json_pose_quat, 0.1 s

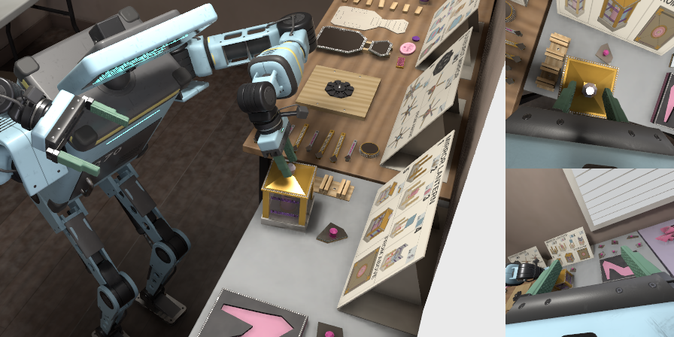R 403 -226 480, 86 40 -32, 36 -92 -17, 110. L 496 214 175, 37 17 -91, 42 -91 1, 50. Base. Camera 1144 -700 1196, -47 56 -68, 77 64 0
{"right": {"position": [0.403, -0.226, 0.480], "rotation": [0.176, -0.807, -0.102, -0.555], "gripper": 0.110}, "left": {"position": [0.496, 0.214, 0.175], "rotation": [0.042, -0.955, -0.210, -0.203], "gripper": 0.050}, "base": [0.000, 0.000, 0.000]}

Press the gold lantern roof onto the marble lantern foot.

{"left": {"position": [0.495, 0.217, 0.205]}}
